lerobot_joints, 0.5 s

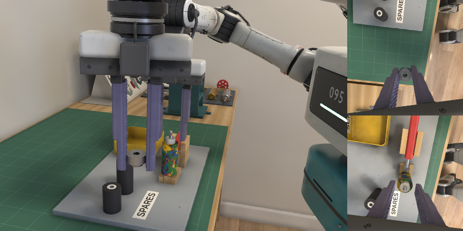R joints 114 32 -95 98 -68 95 -10, 437 -120 129, 0 0 -100, -97 23 0, 44. L joints 130 27 -112 80 -55 94 139, 487 155 198, 0 0 -100, -100 -2 0, 26. Torso joints 221. Camera 450 551 393, -3 -95 -31, -100 1 4
{"right_j1.pos": 114.2, "right_j2.pos": 31.8, "right_j3.pos": -95.2, "right_j4.pos": 98.2, "right_j5.pos": -68.3, "right_j6.pos": 94.5, "right_j7.pos": -10.2, "right_grip.pos": 34, "left_j1.pos": 129.9, "left_j2.pos": 26.8, "left_j3.pos": -112.2, "left_j4.pos": 80.1, "left_j5.pos": -55.4, "left_j6.pos": 94.4, "left_j7.pos": 138.8, "left_grip.pos": 20, "t1.pos": 221.1}

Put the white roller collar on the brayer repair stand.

{"right_j1.pos": 113.6, "right_j2.pos": 32.0, "right_j3.pos": -95.5, "right_j4.pos": 98.9, "right_j5.pos": -69.0, "right_j6.pos": 93.8, "right_j7.pos": -9.9, "right_grip.pos": 10, "left_j1.pos": 129.9, "left_j2.pos": 26.8, "left_j3.pos": -112.2, "left_j4.pos": 80.1, "left_j5.pos": -55.4, "left_j6.pos": 94.4, "left_j7.pos": 138.8, "left_grip.pos": 13, "t1.pos": 221.1}
